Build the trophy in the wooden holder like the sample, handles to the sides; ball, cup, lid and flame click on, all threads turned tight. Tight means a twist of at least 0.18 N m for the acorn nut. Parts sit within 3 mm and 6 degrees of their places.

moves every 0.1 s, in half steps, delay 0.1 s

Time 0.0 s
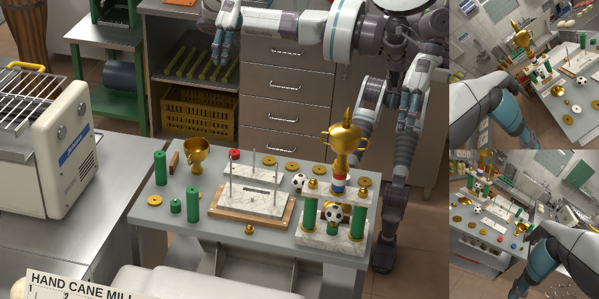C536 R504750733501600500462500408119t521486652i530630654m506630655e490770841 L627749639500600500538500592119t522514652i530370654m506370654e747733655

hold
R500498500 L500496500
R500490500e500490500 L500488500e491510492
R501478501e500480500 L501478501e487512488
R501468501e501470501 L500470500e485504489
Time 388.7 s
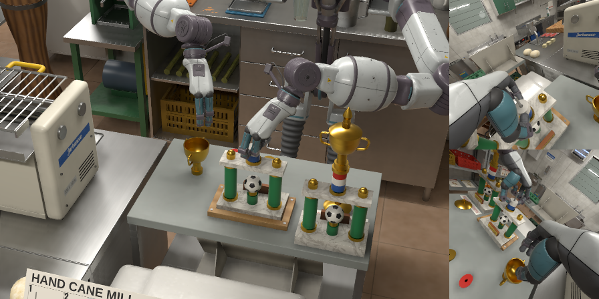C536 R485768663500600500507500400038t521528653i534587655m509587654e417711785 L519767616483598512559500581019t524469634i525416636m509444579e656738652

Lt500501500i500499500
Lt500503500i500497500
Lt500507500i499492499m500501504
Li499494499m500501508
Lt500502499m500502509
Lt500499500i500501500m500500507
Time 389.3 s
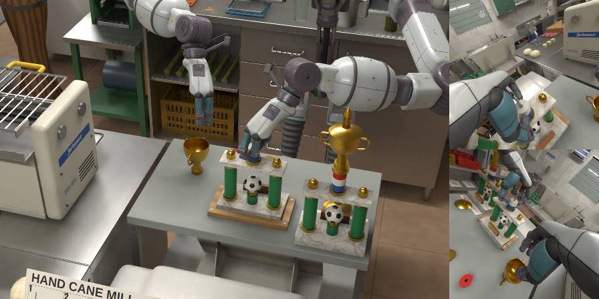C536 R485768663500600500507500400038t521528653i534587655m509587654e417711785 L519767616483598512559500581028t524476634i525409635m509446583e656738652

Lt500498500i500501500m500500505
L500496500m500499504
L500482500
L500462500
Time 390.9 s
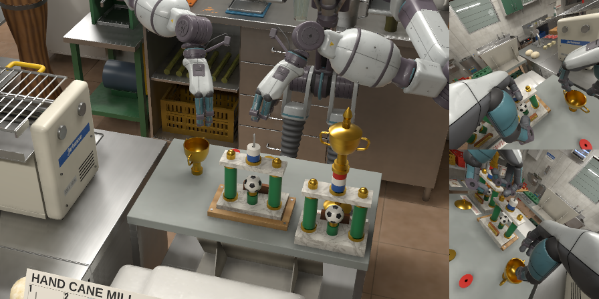C536 R485768663500600500507500400038t521528653i534587655m509587654e417711785 L526755646481598510551501586027t524474633i525410635m509445593e661735652

L475568579500494500500
L471570577
L468574572500496497500
L464576567502494499500e447548515
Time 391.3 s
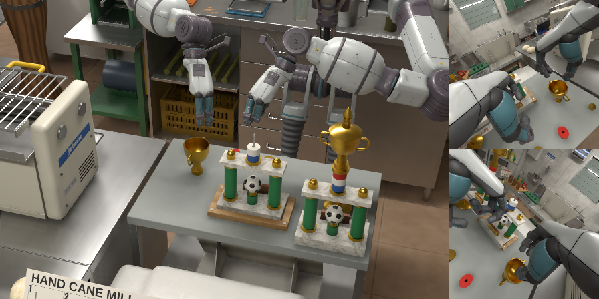C536 R485768663500600500507500400038t521528653i534587655m509587654e417711785 L521770663481598510547500588027t524474633i525410635m509445593e653746654

L461582559500494500500e449550519
L461586552500494500500e453552524
L464586540500494500500e460552526
L471582528500494500500e471546525
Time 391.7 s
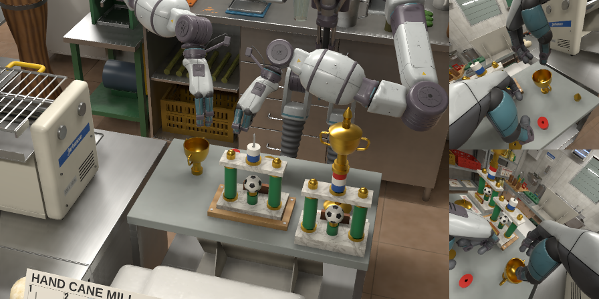C536 R485768663500600500507500400038t521528653i534587655m509587654e417711785 L512788677481598509543499590027t524474633i525410635m509445593e642757658

L483570517e486538522
L490554507e499526516
L497534502
L500518500
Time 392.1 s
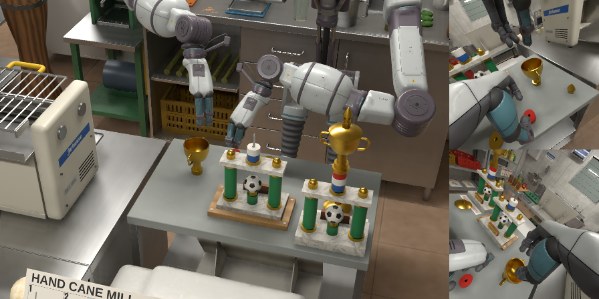C536 R485768663500600500507500400038t521528653i534587655m509587654e417711785 L508803681481598509541499591027t524474633i525410635m509445593e638765663

L500506500
hold
hold
L500500500
hold
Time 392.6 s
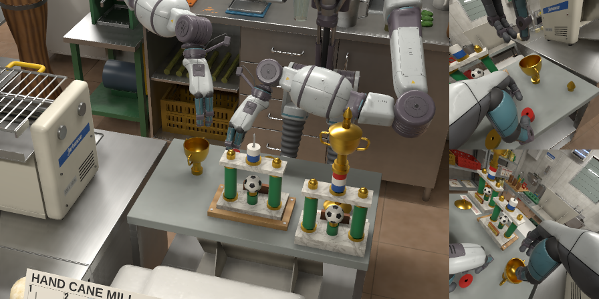C536 R485768663500600500507500400038t521528653i534587655m509587654e417711785 L508805681481598509541499591027t524474633i525410635m509445593e639766664

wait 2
L500518500
L498536501
L500548500e505518511
L499548498e507514510
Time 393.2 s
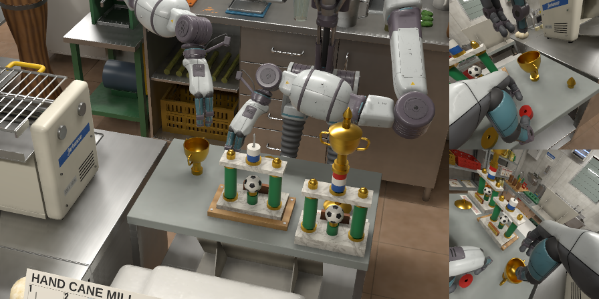C536 R485768663500600500507500400038t521528653i534587655m509587654e417711785 L508810681481598509541499591027t524474633i525410635m509445593e639768665

L500540500e507514510
L500526500e505510507
L500512500
L500504500
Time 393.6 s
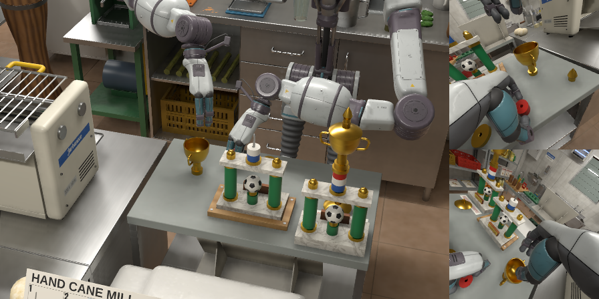C536 R485768663500600500507500400038t521528653i534587655m509587654e417711785 L508818681481598509541499591027t524474633i525410635m509445593e640771667

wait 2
Lt500498500i500502500
Lt500495500i501505500
Lt500495500
Lt500496500i501505500
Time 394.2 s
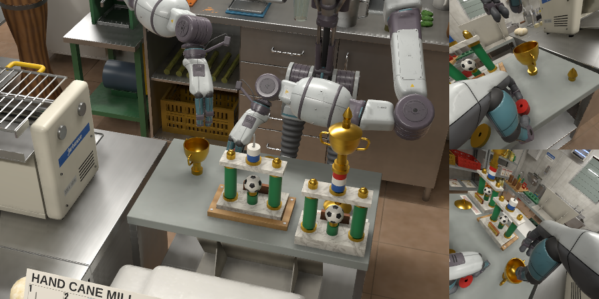C536 R485768663500600500507500400038t521528653i534587655m509587654e417711785 L507818681481598509541500591024t524473633i525412635m509445593e640771667

Li500505500
Lt500498500i500505500
Lt500501499i500501499
Lt500498498i500502498m500500498
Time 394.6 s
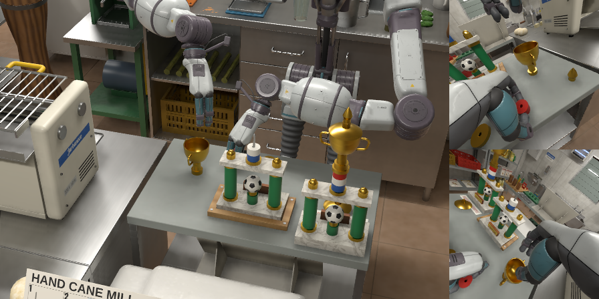C536 R485768663500600500507500400038t521528653i534587655m509587654e417711785 L507818681481598509541500591018t524469634i526417636m509445593e640771667

Lt501495498i501504498m500501496
Li501505498
L500498500t500494499i501507499m500500496
L500488500i501507498m500500496
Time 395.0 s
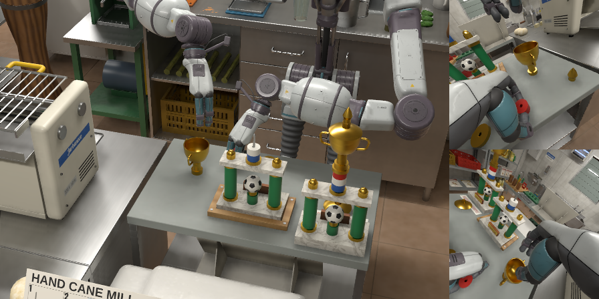C536 R485768663500600500507500400038t521528653i534587655m509587654e417711785 L508818681481598509541500591016t525468633i526417634m509446589e640771667

L502472499i501508498m500500496
L507452493t500494498m500500496
L513434484m500500496e509466479
L522418469e516454471
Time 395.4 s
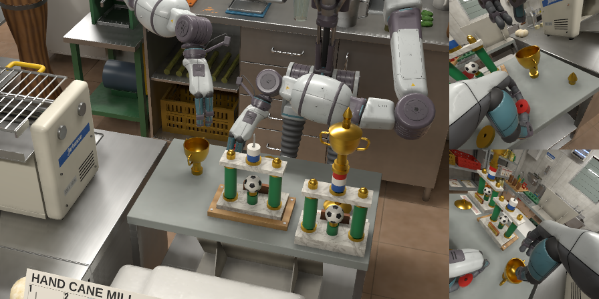C536 R485768663500600500507500400038t521528653i534587655m509587654e417711785 L508812680481598509541500591016t525468633i526418635m509446584e641769666

L529410458m500500497e527448469
L531410451e531446471
L528408443m500499498e529442472
L522408441e524442475
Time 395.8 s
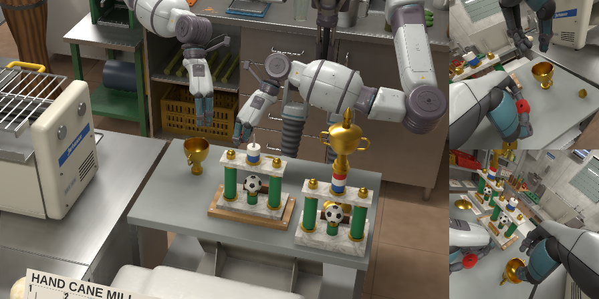C536 R485768663500600500507500400038t521528653i534587655m509587654e417711785 L514794672481598509541500591015t525467633i526418636m509446580e646759659

L516412440e520444476
L508412435e511444477
L500416431e504446478
L492416427e495446479
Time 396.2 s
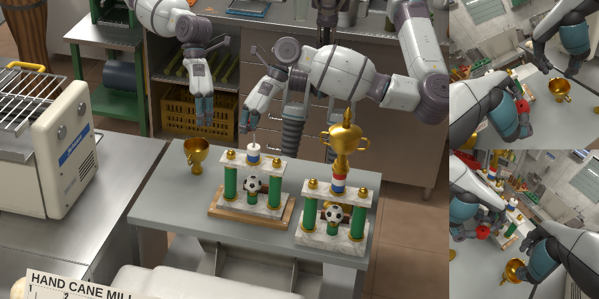C536 R485768663500600500507500400038t521528653i534587655m509587654e417711785 L518774659481598509541499591016t525467633i526418636m509445579e650746654

L488422425e490450483
L487428419e490454485
L489436412e491456487
L497448406e499464488
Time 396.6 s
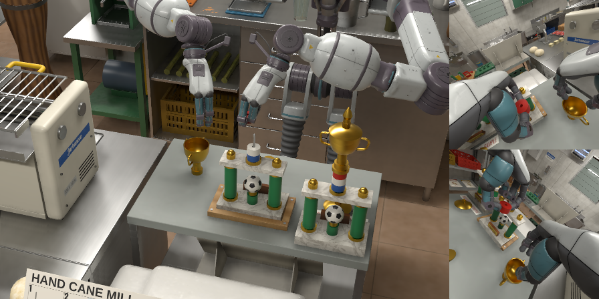C536 R485768663500600500507500400038t521528653i534587655m509587654e417711785 L515757642481598509541499591016t525467633i526418636m509445579e648735650

L506458405e507470493
L516476415
L520488432
L519506457
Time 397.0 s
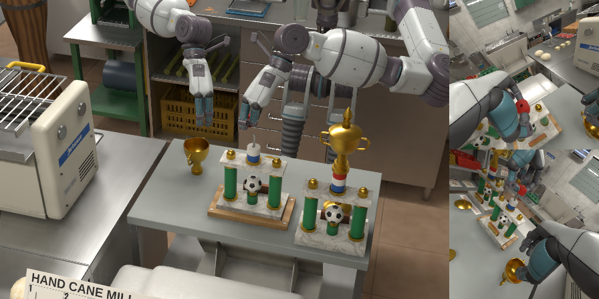C536 R485768663500600500507500400038t521528653i534587655m509587654e417711785 L516748623482598509541499591016t525467633i526418636m509445579e649728648

L511512477
hold
L499504498
hold
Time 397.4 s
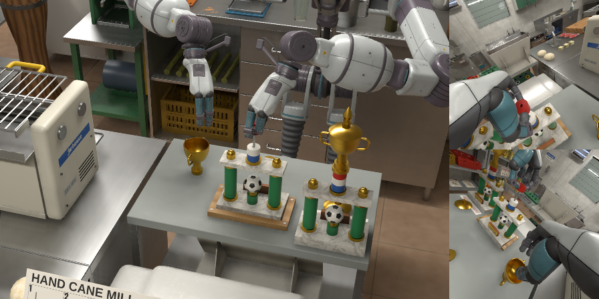C536 R485768663500600500507500400038t521528653i534587655m509587654e417711785 L519749616481598509541499591016t525467633i526418636m509445579e651729649

hold
hold
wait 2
L501506502
L504512502
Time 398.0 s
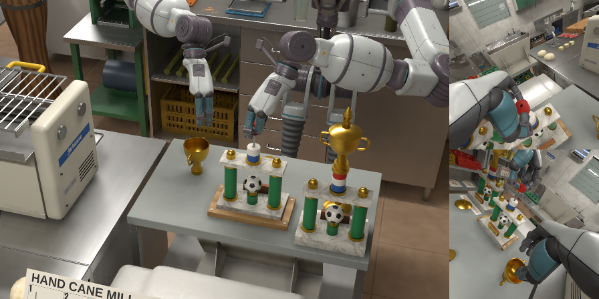C536 R485768663500600500507500400038t521528653i534587655m509587654e417711785 L519749616481598509541499591016t525467633i526418636m509445579e651729649

L504516502
L501516502
L500524500
L500534500
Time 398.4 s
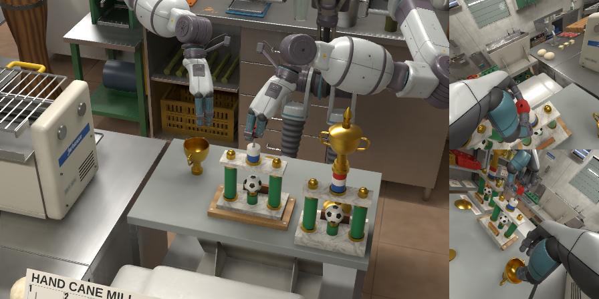C536 R485768663500600500507500400038t521528653i534587655m509587654e417711785 L519752617481598509541500591016t525467633i526418636m509445579e652731649

L500538500t499495499i502509496m500499499
L500532500e507512503
L501524502e507506503
L501518502
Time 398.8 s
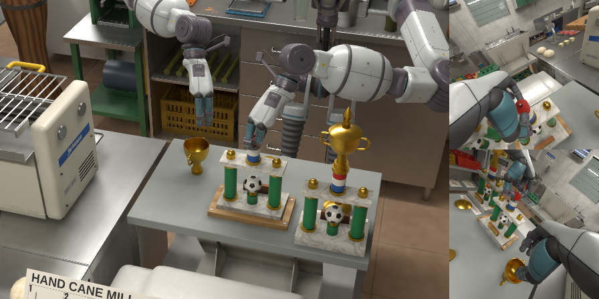C536 R485768663500600500507500400038t521528653i534587655m509587654e417711785 L519760617481598509541499591016t524467633i526418636m509444579e653735650

L500508500
hold
hold
hold
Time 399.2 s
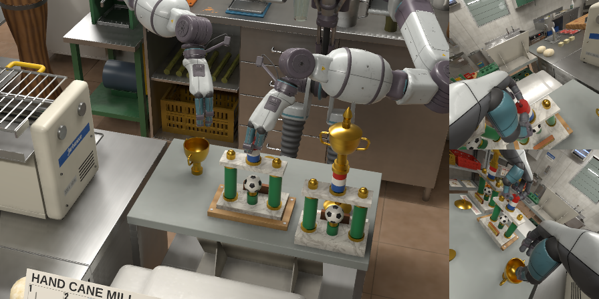C536 R485768663500600500507500400038t521528653i534587655m509587654e417711785 L519762617481598509541499591016t524467633i526418635m509444578e653735651

Lt500496499i501507498
Lt500499499i500502499
Lt500501500i500499500
hold
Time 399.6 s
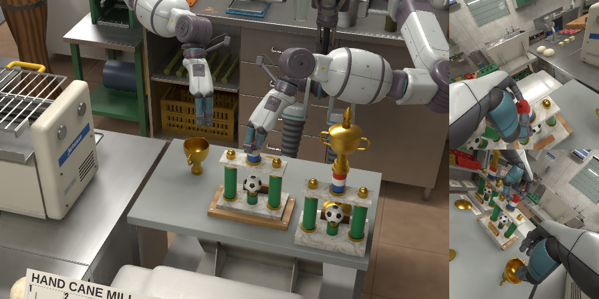C536 R485768663500600500507500400038t521528653i534587655m509587654e417711785 L519762617481598509541499591017t524468633i526417636m509444578e653735651

Lt500501500i500499500
Lt500501500
Lt500504500i500497500
Lt500508501i499492499m500501504
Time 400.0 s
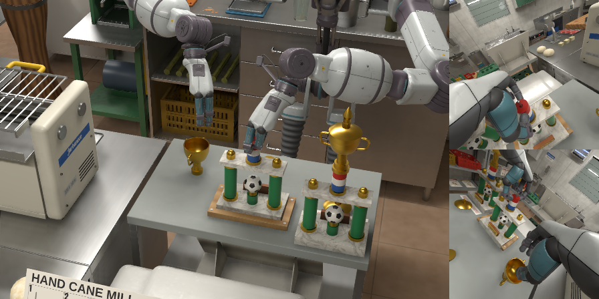C536 R485768663500600500507500400038t521528653i534587655m509587654e417711785 L519762617481598509541499591019t524469634i526415636m509444578e653735651

Lt500508501i499491500m500502509
Lt500504500i499494500m500502509
Li499498501m500500508
Lm500500506
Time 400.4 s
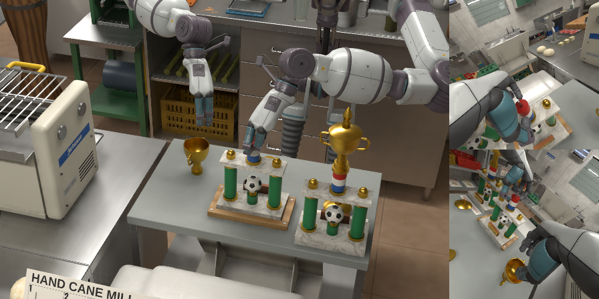C536 R485768663500600500507500400038t521528653i534587655m509587654e417711785 L519762617481598509541499591031t524477634i525407636m509446587e653735651

hold
L500498500m500500502
L500496500
L500482500
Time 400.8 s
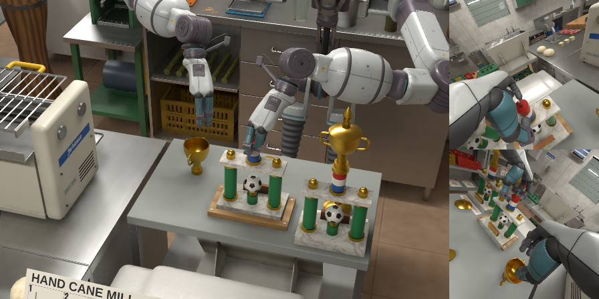C536 R485768663500600500507500400038t521528653i534587655m509587654e417711785 L519762617481598509541499591031t524477634i524407636m509446592e653735651

L501466502
L502448506
L504438517499502498500
L508442536498504497500
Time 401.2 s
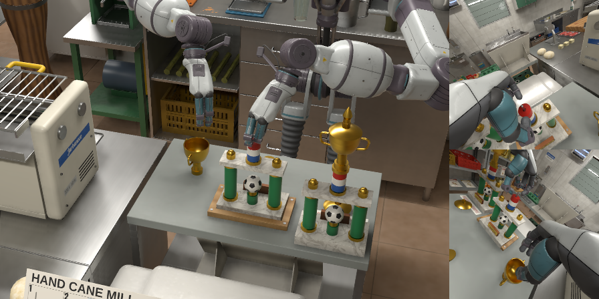C536 R485768663500600500507500400038t521528653i534587655m509587654e417711785 L520753618481598509541500591031t524477634i524407636m509446592e653732650

L514458554497504495500e508472494
L518488573498506494500e513486498
L520512584498506494500e514502502
L518538585498506494500e515520507
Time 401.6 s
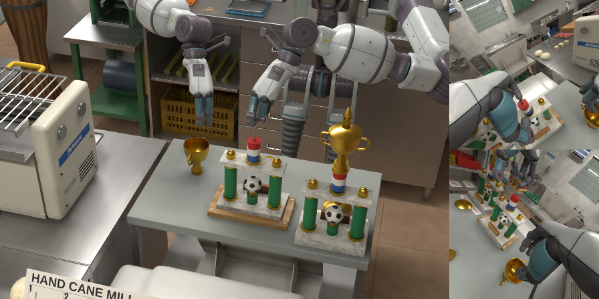C536 R485768663500600500507500400038t521528653i534587655m509587654e417711785 L523747630485599507544500590031t524477634i524407636m509446592e654727649

L516554582498508494500e513528508
L515570577500508493500e513534511
L515576570500506493500e511538512
L515580563498506494500e509538513
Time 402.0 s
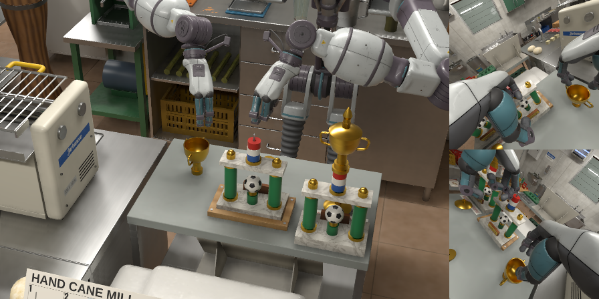C536 R485768663500600500507500400038t521528653i534587655m509587654e417711785 L527759648489599506549500587031t524477634i524407636m509446592e657733651

L516584560498508494500e510542515
L516586557498508494500e510542517
L517584554497506495500e510542517
L518588553497506495500e511542519
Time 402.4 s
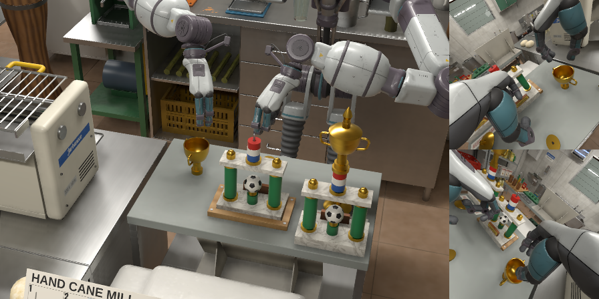C536 R485768663500600500507500400038t521528653i534587655m509587654e417711785 L530777660494600504553500585031t524477634i524407636m509446592e660742654

L517592549498506494500
L517586542498506494500
L515582536497506495500
L511570526497506495500e509528516
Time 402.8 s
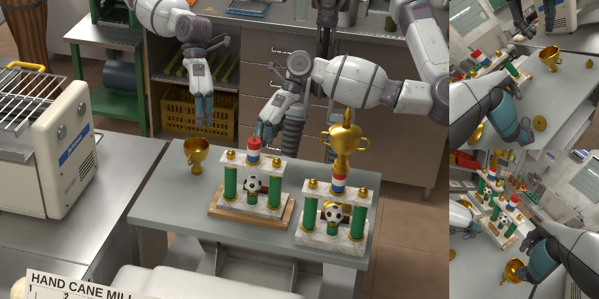C536 R485768663500600500507500400038t521528653i534587655m509587654e417711785 L534796670498600502557500582031t524477634i524407636m509446592e662752658

L507556517e504518509
L503536508499502498500
L501524502
L499508498
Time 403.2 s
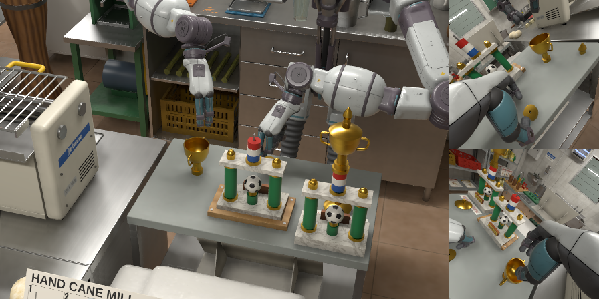C536 R485768663500600500507500400038t521528653i534587655m509587654e417711785 L536807673500600500559500581031t524477634i524407636m509446592e663757661

hold
hold
hold
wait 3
L499514498
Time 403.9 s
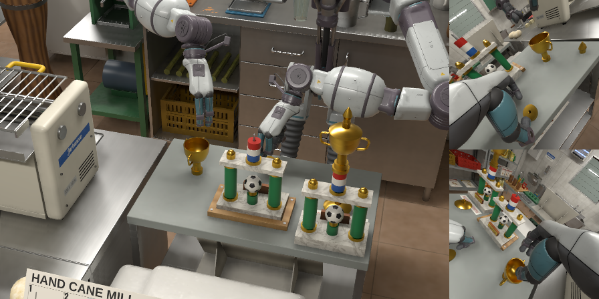C536 R485768663500600500507500400038t521528653i534587655m509587654e417711785 L536808673500600500559500581031t524477634i524407636m509446592e663757661

L499532498
L499542498
L500542500
L500534500e503510508
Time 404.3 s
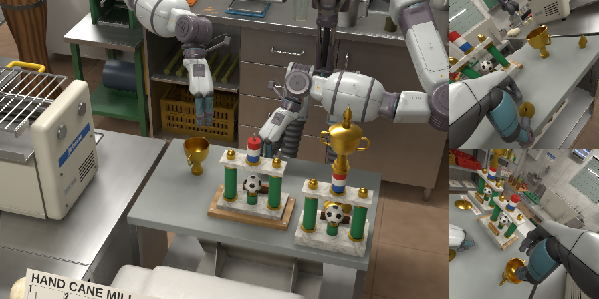C536 R485768663500600500507500400038t521528653i534587655m509587654e417711785 L535814673500600500559500581031t524477634i524407636m509446592e664760663

L500522500
L500510500
hold
hold
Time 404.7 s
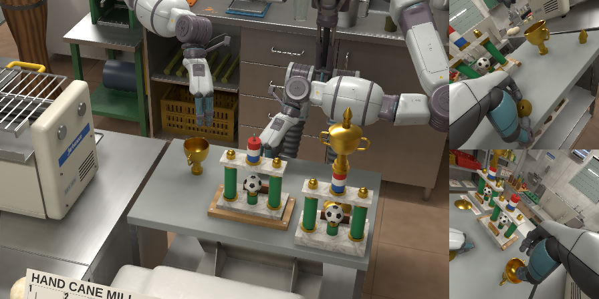C536 R485768663500600500507500400038t521528653i534587655m509587654e417711785 L535818673500600500559500581031t524477634i524407636m509446592e664762664

hold
Lt500496499i501504499
Lt500495499i501505499
hold
Lt500497500i500504501
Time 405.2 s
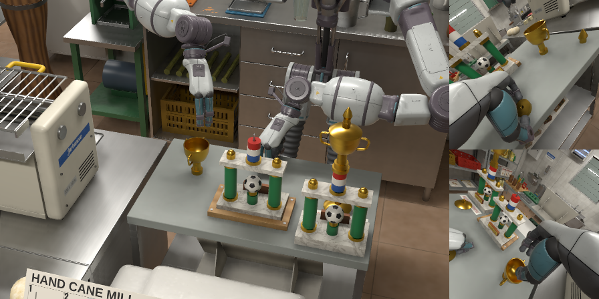C536 R485768663500600500507500400038t521528653i534587655m509587654e417711785 L535818673500600500559500581025t524473633i525410634m509446592e664762664

L500502500t500497500i500504501
Lt500499500i500500501
Li500501500
Lt500498499i500503499m500500497
Lt501496499i501505499m500501496
Lm500500496
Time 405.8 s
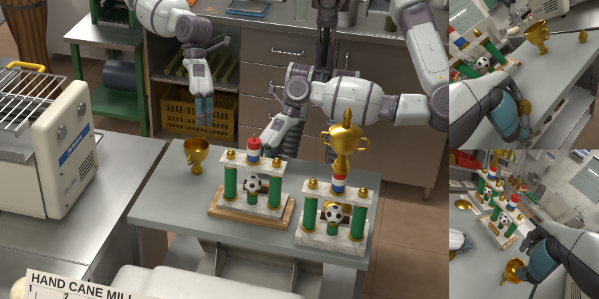C536 R485768663500600500507500400038t521528653i534587655m509587654e417711785 L535818673500600500559500581022t524472633i525413635m509446592e664762664

L500496500t500495499i501505499m500500496
L500484500t500494499m500500496
L499468496i501505499m500500496
L499452491m500500496
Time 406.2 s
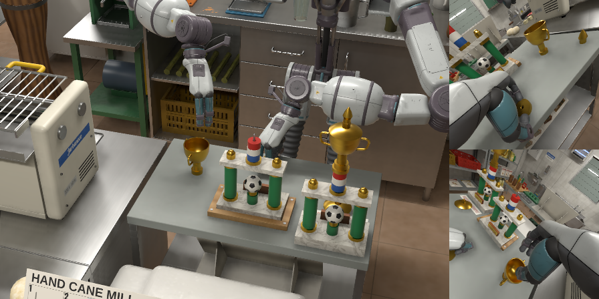C536 R485768663500600500507500400038t521528653i534587655m509587654e417711785 L535817673500600500559500581021t524471633i526414635m509446586e664761664

L498434480m500500496e497462478
L494418467e495448472
L490408458i500506498m500499497e492444471
L488406455e488446472
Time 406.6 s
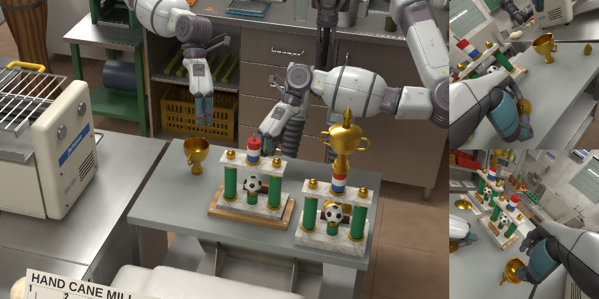C536 R485768663500600500507500400038t521528653i534587655m509587654e417711785 L535803668500600500559500581021t524471633i526414635m509446581e663754660

L484406453e484446474
L480408451e480446475
L479406449e478444476
L476412449e477450477
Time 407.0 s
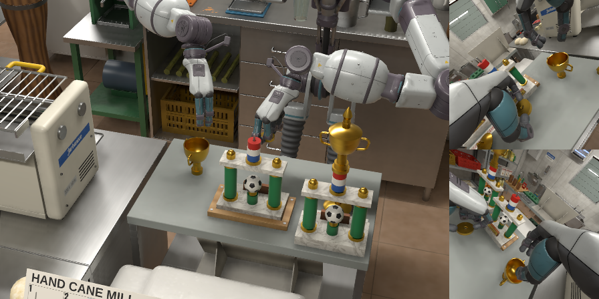C536 R485767663500600500507500400038t521528653i534587655m509587654e417711785 L531783658500600500559500581021t524471633i525414635m509445579e660742654

L473412445e473450480
L470414443e470448482
L469418439e470450485
L468422434e468454486
